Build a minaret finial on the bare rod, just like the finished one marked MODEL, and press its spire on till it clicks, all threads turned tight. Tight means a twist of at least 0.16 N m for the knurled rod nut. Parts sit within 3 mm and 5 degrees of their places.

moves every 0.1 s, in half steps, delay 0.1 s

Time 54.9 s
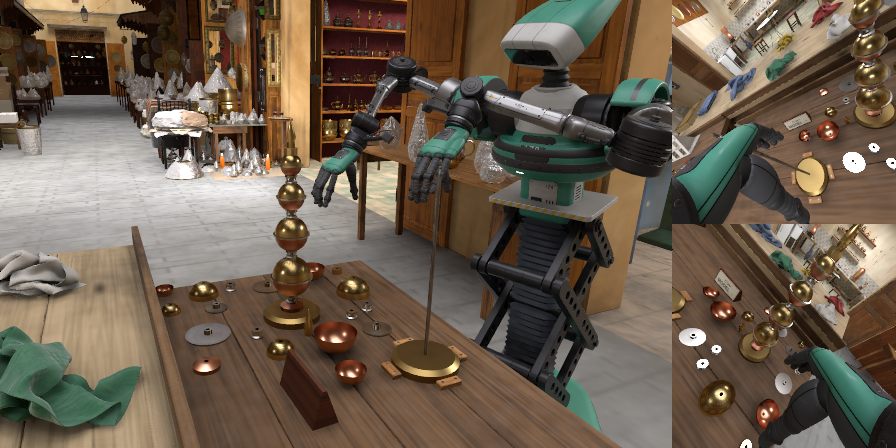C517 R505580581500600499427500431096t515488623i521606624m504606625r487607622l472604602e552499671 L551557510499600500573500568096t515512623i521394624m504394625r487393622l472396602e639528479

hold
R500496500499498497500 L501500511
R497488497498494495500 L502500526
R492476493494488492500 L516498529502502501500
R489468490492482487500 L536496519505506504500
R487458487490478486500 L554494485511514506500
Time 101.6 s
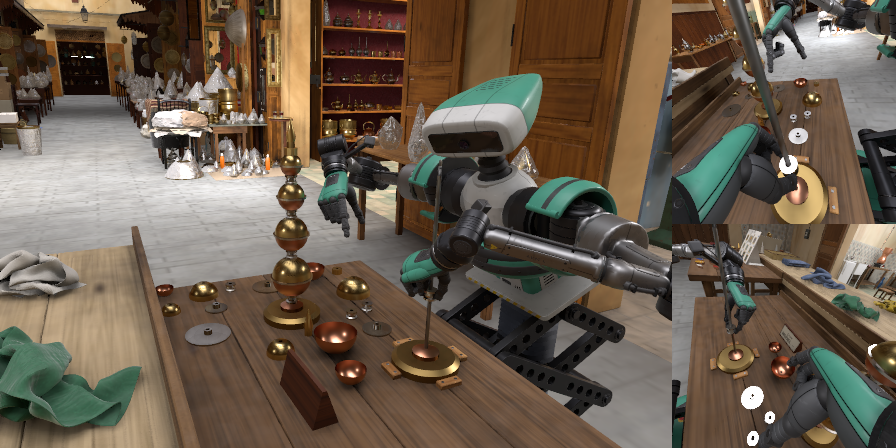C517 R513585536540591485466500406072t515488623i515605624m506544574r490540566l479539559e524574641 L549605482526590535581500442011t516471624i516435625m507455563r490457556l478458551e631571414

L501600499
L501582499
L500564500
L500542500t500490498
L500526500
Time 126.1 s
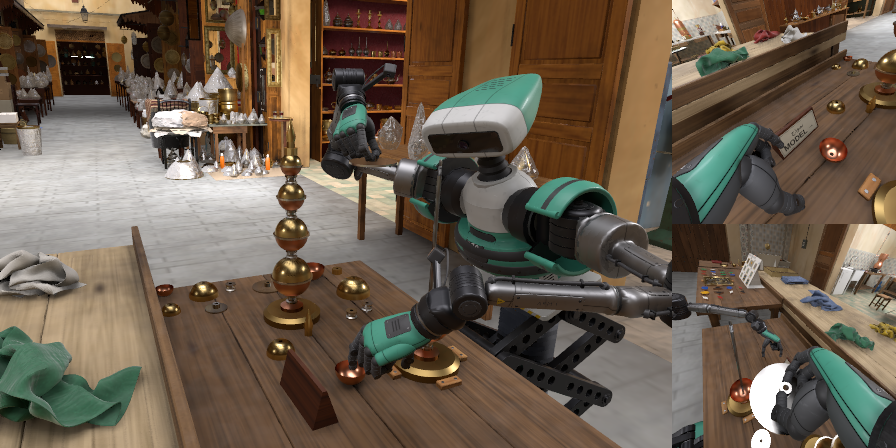C517 R523543513541590483465498406004t519534606i519561608m506545563r490543556l478542551e505556609 L520615439497591542600500507051t515498625i515409626m507456574r490460566l479461559e631572414

R532470422500494500500e495466425
R530472423500494500500
R529472433499494501500
R524478445
R517482460497498500500
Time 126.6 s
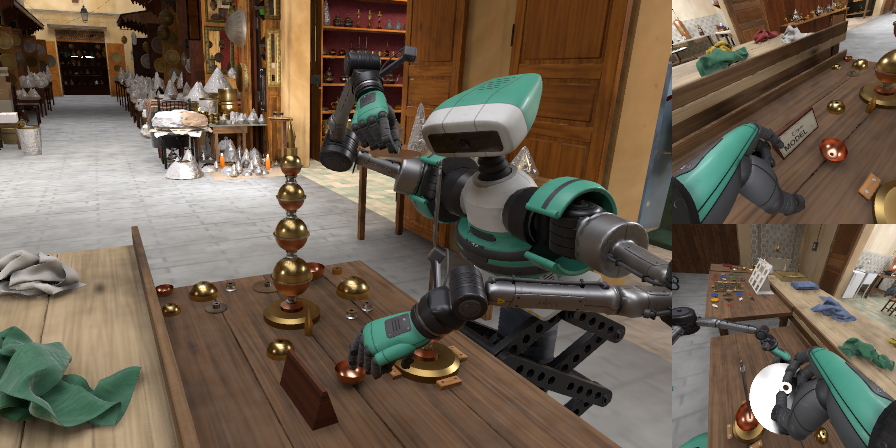C517 R532535491542590487472499404004t519534606i519561608m506545563r490543556l478542551e504546585 L521615439497591542600500507051t515498625i515409626m507456574r490460566l479461559e631572414

R511488472
R507492487
R503496497500500500500
hold
hold
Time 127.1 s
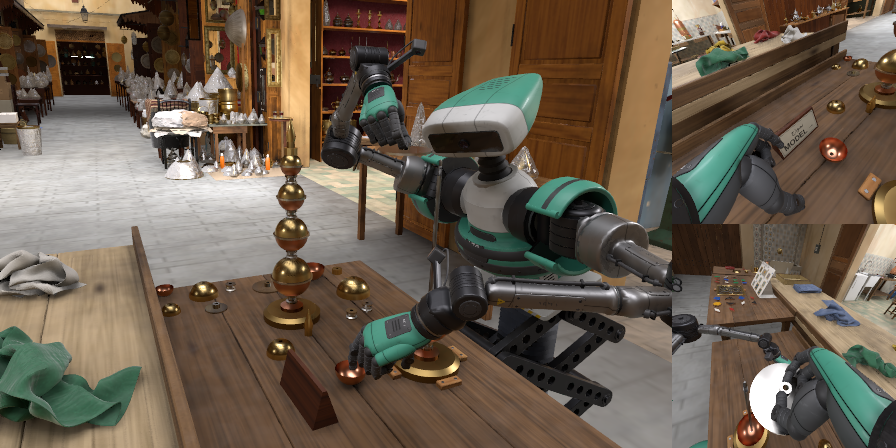C517 R534533486542590486472498404004t519534606i519561608m506545563r490543556l478542551e505544581 L520615439497591542600500507051t515498625i515409626m507456574r490460566l479461559e631572414

hold
hold
R501496501
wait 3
R516496498
R532496493499498501500
R551494488500498503500
R558496487500500503500e510480487
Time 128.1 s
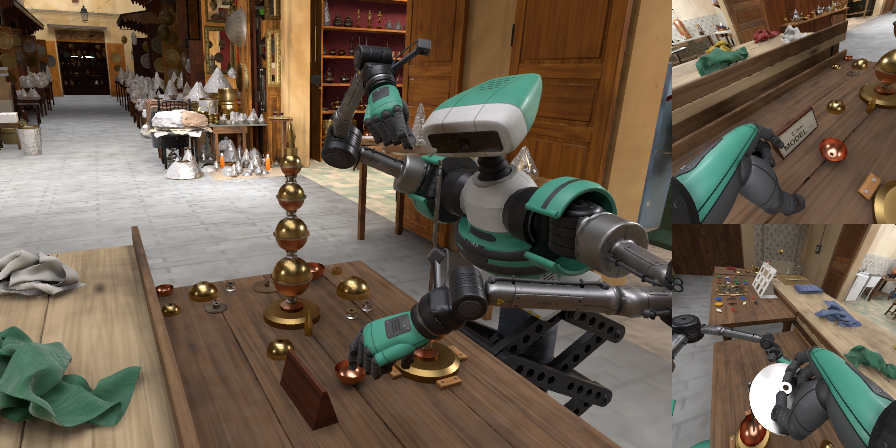C517 R538533485542590486473498404004t519534606i519561608m506545563r490543556l478542551e505544580 L520615439497591542600500507051t515498625i515409626m507456574r490460566l479461559e631572414

R556498488500500503500e511478486
R547500490e510482487
R528508494499500501500
R514516497
R504522501
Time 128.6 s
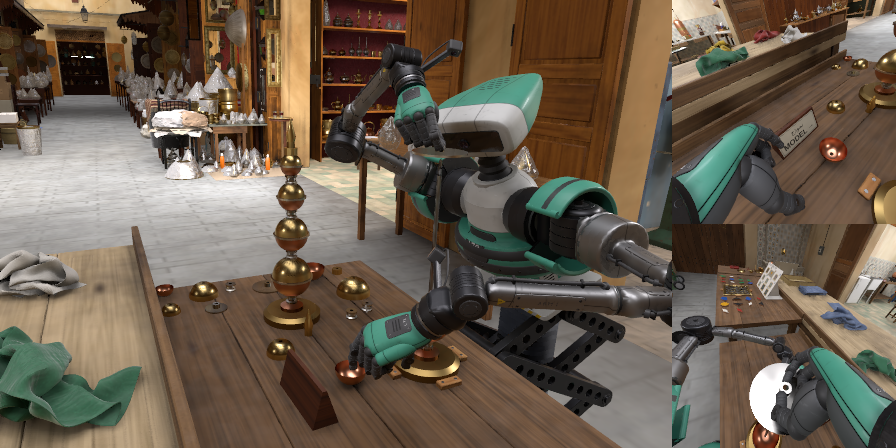C517 R550534482540591486473497404004t520534606i519561608m506545563r490543556l478542551e507540577 L521615439497591542600500507051t515498625i515409626m507456574r490460566l479461559e631572414

R501524501
R501532501
R500546500
R499566501
R499584501
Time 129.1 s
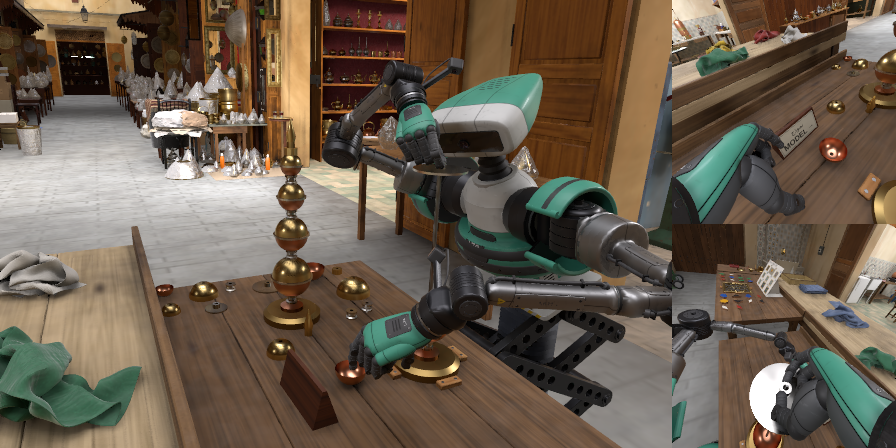C517 R551543482540591486473497404004t520534606i519561608m506545563r490543556l478542551e505545579 L521615439497591542600500507051t515498625i515409626m507456574r490460566l479461559e631572414

R501596501e485544524
R501602501e487544524
R501604501e489546523
R501604501
R500604503
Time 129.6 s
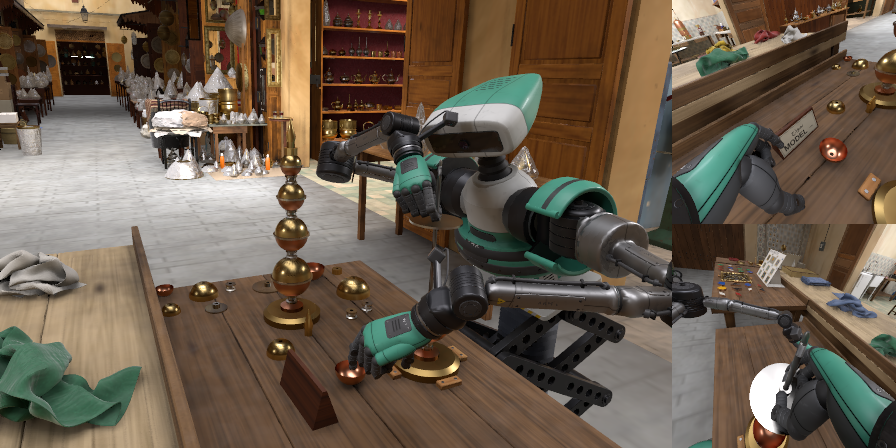C517 R551569482540590486474497404004t520534606i519561608m506545563r490543556l478542551e501557584 L520615439497591542600500507051t515498625i515409626m507456574r490460566l479461559e631572414

R499602501
R500604500e497546514
R501604501e499544513
R501598501e500546511
R500590500e503544508
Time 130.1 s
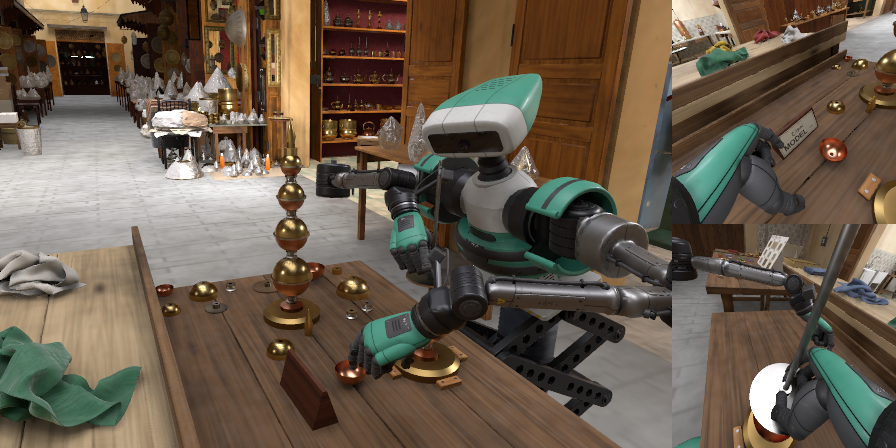C517 R551600482541590486474497404004t520534606i519561608m506545563r490543556l478542551e500573589 L521615439497591542600500507051t515498625i515409626m507456574r490460566l479461559e631572414

R500570500e503534506
R501552501e503526506
R501536501e501518504
R501522501
R501510501
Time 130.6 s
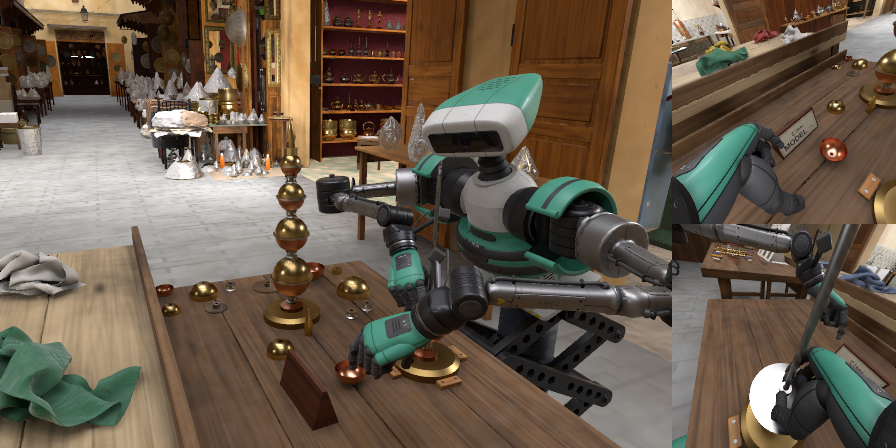C517 R551615482541590486474497404004t520534606i519561608m506545563r490543556l478542551e500579590 L520615439497591542600500507051t515498625i515409626m507456574r490460566l479461559e631572414

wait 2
Rt501505497i500494497
Rt500499500i500499500
R499498501i500501500
R496498501t500498500i500502500
R483492506t500498501i500502500
